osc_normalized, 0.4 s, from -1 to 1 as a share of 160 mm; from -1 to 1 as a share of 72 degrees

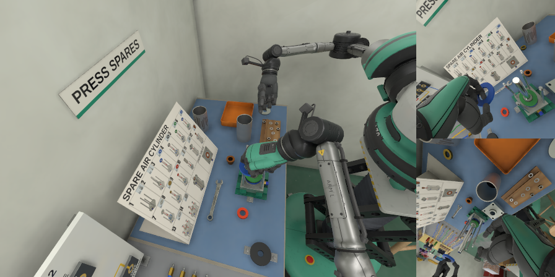R 432 -145 234, -1 100 -5, 0 -5 -100, 12, tips 15 28 124, 15 66 125, 7 43 74, -10 40 66, -22 39 60. L 417 142 239, 1 1 -100, -100 4 -1, 3, tips 17 -34 106, 19 -59 108, 6 -45 63, -10 -42 56, -22 -42 51. Base. Camera 426 465 729, 25 -63 -74, -96 -26 -10

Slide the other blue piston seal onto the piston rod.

[-0.011, 0.516, 0.040, 0.000, 0.000, 0.000, 0.74, 0.000, 0.000, 0.000, 0.000, 0.000, 0.000, 0.000, 0.000, 0.000, 0.000, 0.000, 0.000, 0.000, 0.000, 0.000, -0.076, -0.436, 0.032, -0.002, 0.001, -0.154, 1.00, 0.000, 0.000, 0.000, 0.000, 0.000, 0.000, 0.000, 0.000, 0.000, 0.000, 0.000, 0.000, 0.000, 0.000, 0.000, 0.000, 0.000, 0.000]
